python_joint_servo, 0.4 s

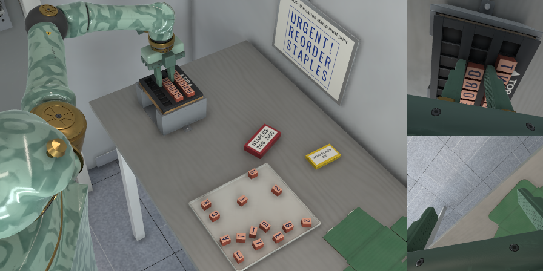R joints 122 48 -101 107 -110 112 -159, 467 -228 263, 0 0 -100, 0 100 0, 110. L joints 82 111 -90 86 124 -87 -58, 237 690 108, 1 -1 -100, 84 54 1, 27. Torso joints 289. Base. Camera 365 -373 1066, -1 66 -75, 100 2 0
right.servo_j([2.135, 0.845, -1.756, 1.875, -1.925, 1.962, -2.774])
right.gripper.move(0.110)
left.servo_j([1.425, 1.936, -1.578, 1.502, 2.160, -1.517, -1.016])
left.gripper.move(0.027)
torso.move(0.289)
base.move(0.000, 0.000, 0.000)

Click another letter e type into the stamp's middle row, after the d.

right.servo_j([2.134, 0.844, -1.756, 1.872, -1.925, 1.962, -2.775])
left.servo_j([1.391, 1.950, -1.476, 1.581, 2.182, -1.597, -0.906])
